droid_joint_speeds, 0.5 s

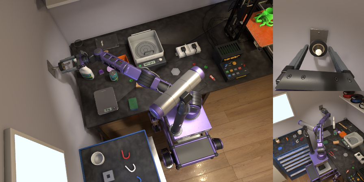R joints -66 50 -34 57 120 53 80, 431 727 513, 0 100 -5, 100 0 -1, 72. Torso joints 120. Camera -400 390 1641, 42 -5 -91, -28 -96 -8

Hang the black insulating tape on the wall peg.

[-0.01, -0.08, 0.01, 0.14, 0.01, 0.05, -0.08, 0.00, 0.000]
